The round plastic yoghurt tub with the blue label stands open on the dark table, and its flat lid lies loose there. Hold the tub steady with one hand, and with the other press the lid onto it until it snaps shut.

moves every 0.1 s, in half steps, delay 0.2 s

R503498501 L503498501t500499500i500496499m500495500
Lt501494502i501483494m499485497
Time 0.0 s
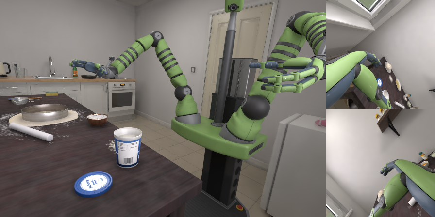C513 R415507449530507405408476469118t515472641i523610644m506610644e483455551 L558500356404515524519471594118t515527641i523390644m506390644e644445449

Lt501496501i501483494
Lt501496501i501484493m500489498
Lt500497501i501490495m500493500
Lt500497502m500495501
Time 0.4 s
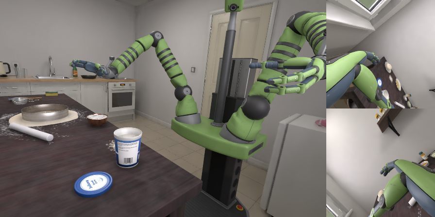C513 R415507449530507405408476469118t515472641i523610644m506610644e484455551 L558499356404515524519471594118t516522643i524370636m506373641e644445449

Lt500497502i500497499m500495500
Lt500496501m500494500
Lt500496500m500494499
Lt501496501m500494499
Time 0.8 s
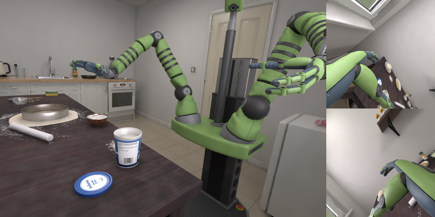C513 R415507449530507405408476469118t515472641i523610644m506610644e484455551 L558499356404515524519471594118t516518644i525365634m506367642e644445449

Lt501496501m500496499
Lt501494502
Lt501493502
Lt501492502
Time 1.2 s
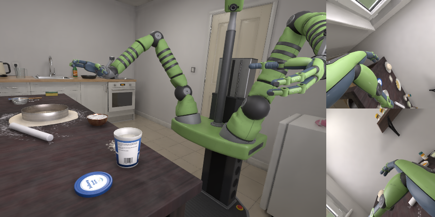C513 R415507449530507405408476469118t515472641i523610644m506610644e484455551 L558499356404515524519471594118t517513645i525365635m506361640e644445449

Lt501492502
Lt501492502
Lt501492501
Lt501494501
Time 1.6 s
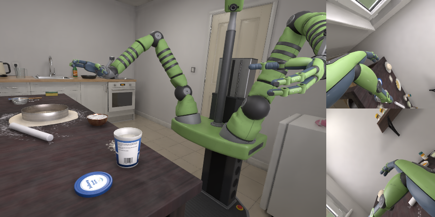C513 R415507449530507405408476469118t515472641i523610644m506610644e484455551 L558499356404515524519471594118t518503648i525365635m506361640e644445449

L503498503t501495500
Lt501494501
hold
Lt500496501
Lt500499500
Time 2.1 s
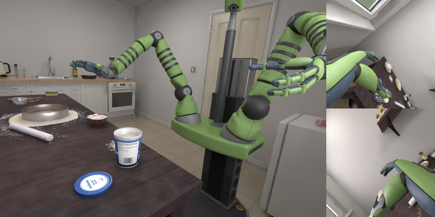C513 R415507449530507405408476469118t515472641i523610644m506610644e484455551 L558499357404515524519471594116t519494649i525365635m506361640e644445449

Lt500502499
R504500500 L498500501
R513506494502500499500 L482504499494506496500t499500500
R527516486505502498500 L463510495489514494500t500497501
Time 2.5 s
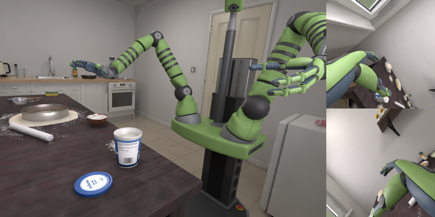C513 R415507449530507405408476469118t515472641i523610644m506610644e484455551 L558499357404515524519471594116t519494649i525365635m506361640e644445449

R542528475510502498500 L438518488482522488500
R554536468514502496500 L421524484476528486500t500499500
R558540463514502496500 L410528485473530483500t500503499
R561540460515504495500 L406530485471532484500
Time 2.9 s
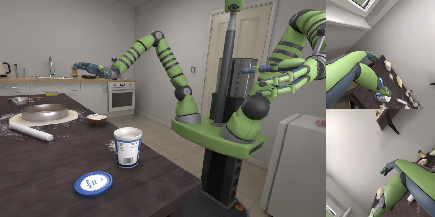C513 R422512445529512405407479469118t515472641i523610644m506610644e485454551 L548503355409524534530480593114t519491650i525365635m506361640e642445440

R561542460514504496500 L407530486471532484500t500501500
R561542460515504495500 L407532486471532484500t500497501
R560544463514502496500 L405532487473532483500
R559542461514502498500 L405532487473532483500t500499500
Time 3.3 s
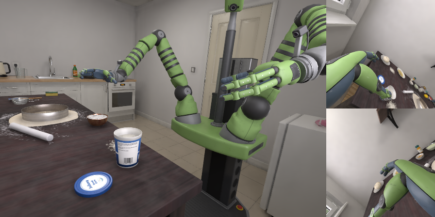C513 R431520438527519406406484470118t515472641i523610644m506610644e487453550 L532510353420539546546491588115t519492650i525365635m506361640e635446424

R559544461514502498500 L404534490473532483500t500503499
R558542459514502496500 L404534490471532484500t500504499
R556544458514502496500 L404536490471530484500t500501500
R556544458514502496500 L404540490471530484500t500498500
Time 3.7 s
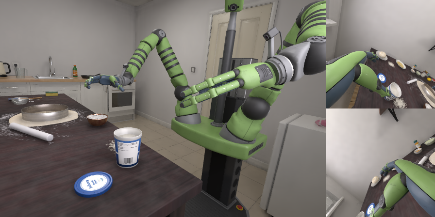C513 R441528431526526407405489470118t515472641i523610644m506610644e487453547 L516517351435555552562499578117t519494649i525365635m506361640e626450410

R555544456514502496500 L403542492471532484500
R555544456514504496500 L403544492470532482500t500499500
R552544455512504497500 L403546492470532482500t500499500
R552546455512502497500 L402550495471530484500
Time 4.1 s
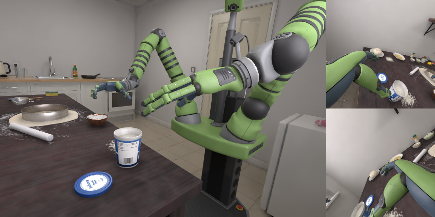C513 R450536423525533409405493471118t515472641i523610644m506610644e486453541 L500525350451569553576504565115t519492649i525365635m506361640e614455398

R550546454510502498500 L401554498471530484500
R549546452510502498500 L402560500471532484500t500499500
R546546451510502498500 L402566500471532484500
R545548449509502496500 L402576501473532483500t500499501
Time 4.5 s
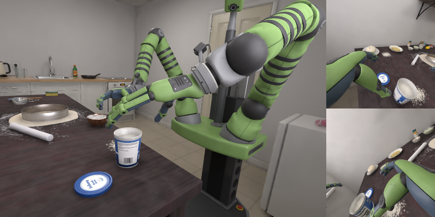C513 R457544416525537411404496472118t515472641i523610644m506610644e484455533 L486534349466580549586506551113t519491649i525365635m506361640e598462389

R542548447507502497500 L405586507473530483500t500499501
R538548446505502498500 L413592510476526484500t501500500
R531542451 L431592513480520489500t500504499
R525538458504500500500 L451586513486514493500
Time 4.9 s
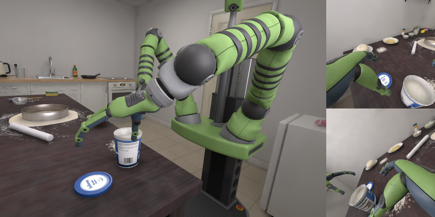C513 R465553406525541412404500473118t515472641i523610644m506610644e481458521 L469551349484591539595502532112t520490650i525365635m506361640e579472384

R518528466 L473570512492508497500t499501500
R513520475 L485552511496504500500t500498500
R507512486 L495530509
Lt500499500
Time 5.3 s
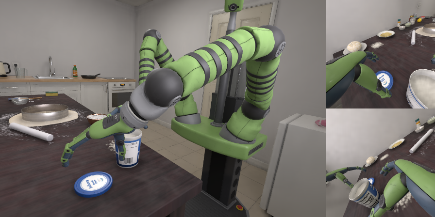C513 R468559400525543413404500473118t515472641i523610644m506610644e480461512 L464563350488593536596502527114t519492649i525365635m506361640e571479382

hold
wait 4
R501496502
Lt500501500
hold
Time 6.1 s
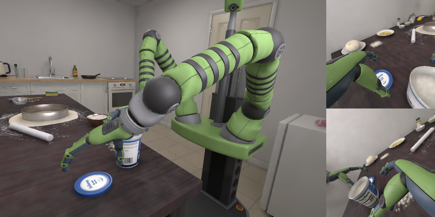C513 R468559399525543413404500473118t515472641i523610644m506610644e479462511 L464564350488593536596502527114t519492649i525365635m506361640e571479382

hold
R504498498t500501500 L501500502t500499500
R507504486t500504502i500495500m500495500 L501506502
R511510471t500505502 L500514500t500498500
R515520450t500509501i500495500m500495500 L500524500
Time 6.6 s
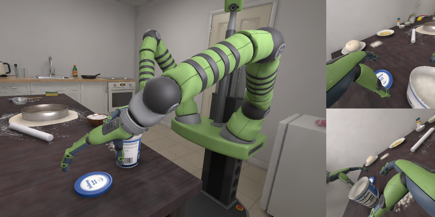C513 R468559399525543413404500473118t515473641i523610644m506610644e480462511 L464564350488593536596502527114t519492649i525365635m506361640e571480382

R519528435t500505501i500495500m500495500e502530429 L500532500
R522534425t500504500i500495500m500495500 L501538502t500498500
R523536424t500504502i500495500m500495500 L501538502
R521532434t500508501i500495500m500495500 L501534502
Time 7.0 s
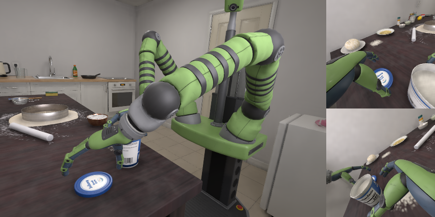C513 R470563390525543413404500472107t515481643i523603644m506603644e480466501 L464569350488593536596502527113t519490650i525365635m506361640e570482380

R518526446t500503502i500495500m500495500 L501528502t500498501
R514518461t500499498i500495500m500495500 L501520502
R508512474i500495500m500495500 L502514504
R505506487t500498498i500495500m500495500
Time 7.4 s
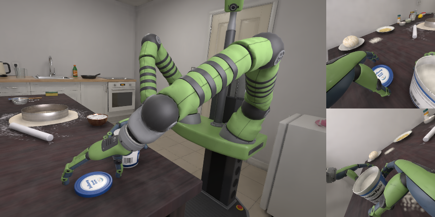C513 R474568378525543413404500472095t515486645i523595644m506596644e480472491 L464575350488593536596502527111t520488650i525365635m506361640e570484379

Rt500500502i500495500m500495500 Lt500498500
Rt500505501i500495500m500495500
Rt500507499i500495500m500495500 L502504504
Rt500507498i500495500m500501500
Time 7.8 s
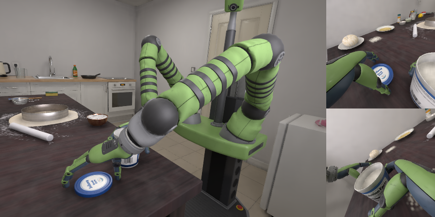C513 R474569376525543413404500473091t515484645i523589644m506590644e480473489 L464575350488593536596502527110t520488650i525365635m506361640e569485378

R501498502t500504502i500499500m500499500
Rt501509505i499494499m500495499 Li500507503m501508503
Rt501513506i499490500m500492499
Rt501512504i499489500m500492499 Li500507503m501508503
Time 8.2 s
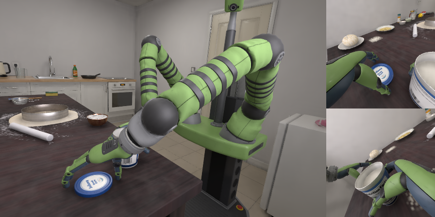C513 R474569376525543413404500473089t515487644i523590644m506592644e480473489 L464575350488593536596502527108t520488650i525367635m506362641e569485378

Rt500510503 Li499507503m500508503
Rt500508502i499490499 Li499506503m500508503
Rm500493499 Li499506502m500508502
Li500503501m500508502
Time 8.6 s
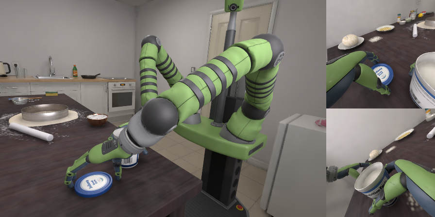C513 R474569376525543413404500473084t515491646i523588644m506590644e480473489 L464575350488593536596502527099t520488650i524376639m506373645e569485378

Lm500508502
Lm500508502
L502504504m500508502
hold
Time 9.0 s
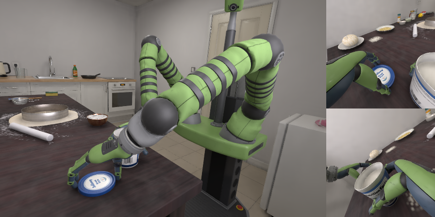C513 R474569376525543413404500473084t515490646i523588644m506590644e480473489 L464575350488593536596502527094t520489650i524380641m507380647e569485378

Lm500506501
Lt500497500
Lm500505501
hold
L502502504
L502496504
L502480504
L502458505
L502428505t500497500
L504404505
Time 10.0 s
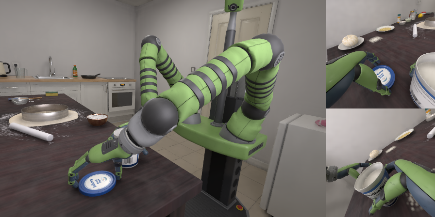C513 R474569376525543413404500473084t515490646i523588644m506590644e480473489 L464574350488593536596502527094t520489650i524380641m506382647e570483379

L506382508500502500500t500497500
L508368514
Rt501507501 L511362521498504501500
L517364534499504503500t500497500
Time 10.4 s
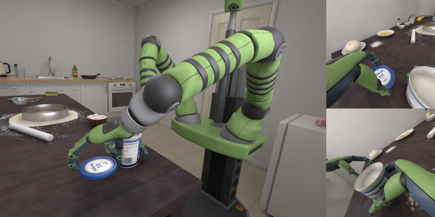C513 R474569376525543413404500473084t515490646i523588644m506590644e480473489 L464558351488593536596502526094t520490650i524380641m506382647e573476384

L528378553498506505500
L540400572499510507500
L551452591499512507500
L554502599499512507500
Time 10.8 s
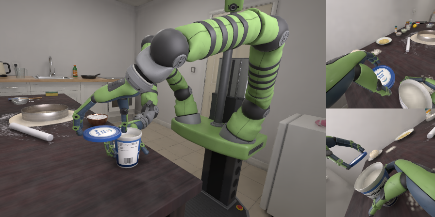C513 R474569376525543413404500473087t515487645i523588644m506590644e480473489 L468536357487593535597504524094t520490650i524380641m506382648e581466391

L550546589500508504500
L541562574499506503500
L530560553501504502500
L521548537
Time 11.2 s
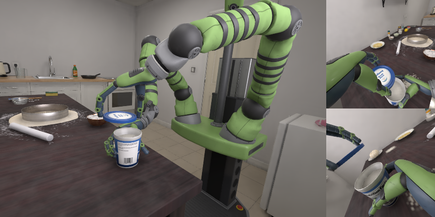C513 R474569376525542413404500473087t515487645i523588644m506590644e480473489 L477538373486593535598509518094t520490650i524380641m506382648e591459395

L511528521
hold
hold
L501500502
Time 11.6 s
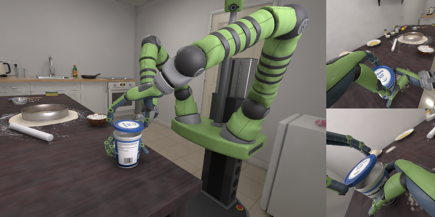C513 R474569376525543413404500473087t515487645i523588644m506590644e480473489 L479544378485592536598509517094t520490650i524380641m506382648e593459394

hold
hold
L502508504498500501500
L500516504
L500522504
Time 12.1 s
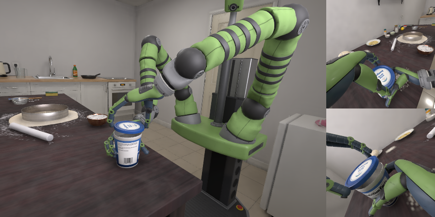C513 R474569376525543413404500473087t515487645i523588644m506590644e480473489 L479545378485592535598509516094t520490650i524380641m506382648e593459394

L499518503498500501500
L499512503
L496506502
L492502501500500500500
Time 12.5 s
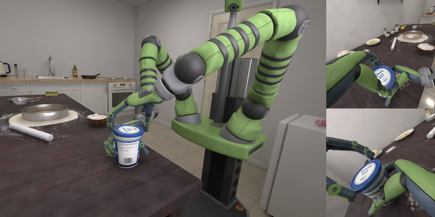C513 R474569376525543413404500473087t515487645i523588644m506590644e480473489 L479549378485593534598510516094t520490650i524380641m506382648e592460393

Rt502510503i500491499m500494499 L491500500500500496500
L492502501502500490500
L495502502501500488500
L496502502502500490500
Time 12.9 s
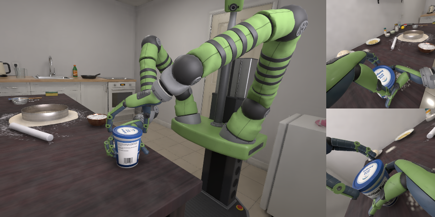C513 R474569376525543413404500473086t516488645i523588644m506590644e480473489 L478549378487593535598508516094t520490650i524380641m506383648e590461393

hold
L501500502
hold
hold
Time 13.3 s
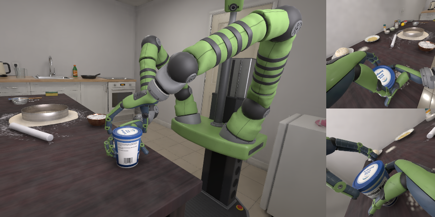C513 R474570376525543413404500473086t516488645i523588644m506590644e480473489 L478549378491593536599503516095t520491650i524380641m507383648e588461394

Lt500501500i500493497m499492498
Lt500501500
Lt500499500i500493497m499492498
Lt500499500i501493497m500493498
Lm500496499
Li501495498m501497500
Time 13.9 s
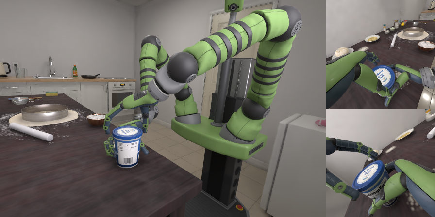C513 R474569376525543413404500473086t516488645i523588644m506590644e480473489 L478550378491593536599503516105t520491650i524371637m506373645e588461394

Lm500498500
Li500498499m500498500
Lm500498500
Lm500498500
Lm500498500
Rt500508502 Lm500497500
hold
Lm500497499
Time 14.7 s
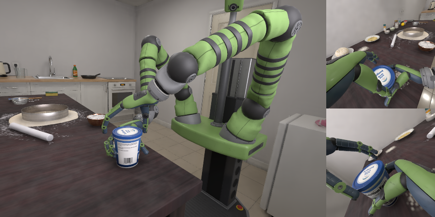C513 R474569376525543413404500473086t515488645i523588644m506590644e480473489 L478550378491593536599503516112t520492650i525365634m506364645e588461394

L503496503m500497499
L510490502
L508480503
L501466502e498490516
L481464497498500501500m500499498
L461470491499500503500m500497498
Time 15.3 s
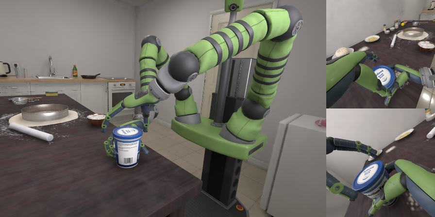C513 R474569376525543413404500473086t515488645i523588644m506590644e480473489 L479548378491593536599503516112t520491650i525365634m506362644e589460395

L447484484500500504500m500497497
L439490481498500505500m500499498
L444500483m500500499
L458512490m500501500
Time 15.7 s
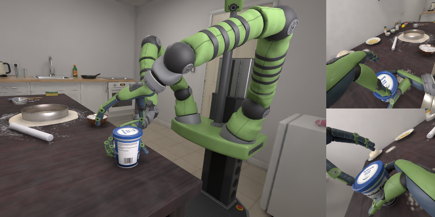C513 R474570376525543413404500473086t515488645i523588644m506590644e480473489 L471543375489593536599505516114t520491650i525365634m506360641e583462395

L478526494
L491532500
L498534501
L502536504501500502500
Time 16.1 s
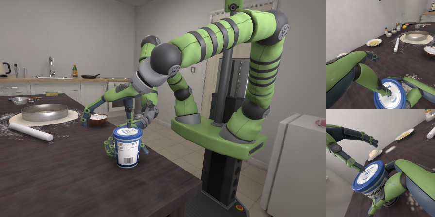C513 R474569376525543413404500473086t515488645i523588644m506590644e480473489 L465546374489593535598506516113t520491650i525365634m506360641e578465393

L502540505t499499500
hold
L502538510
hold
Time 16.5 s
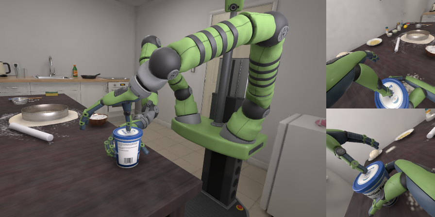C513 R474569376525542413404500473086t515488645i523588644m506590644e480473488 L465547373489593536598506517115t524492650i525365634m506360641e577466392

hold
Rt501504501i499496500m500497500 L502514510t489536491i498526509m500531503
Rt499500500i500500501m500500501 L503490512t487542488i498524509m500529503
Rt500500501i500501500m500501500 L507458510t486546485
